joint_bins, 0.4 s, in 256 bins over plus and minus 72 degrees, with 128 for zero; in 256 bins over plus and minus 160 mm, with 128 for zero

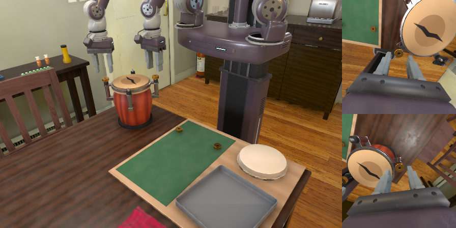R joints 10 34 17 95 0 33 121, 471 -266 251, 1 0 -100, 75 -66 1, 44. L joints -53 34 18 95 0 34 -121, 309 -139 251, -1 1 -100, 12 -99 -1, 44. Torso joints 813. Base. Camera 893 633 597, -56 -65 -51, -75 66 -3

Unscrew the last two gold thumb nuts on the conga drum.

128 137 126 128 128 120 199 121 128 132 137 122 128 121 58 119 131 128 128 128
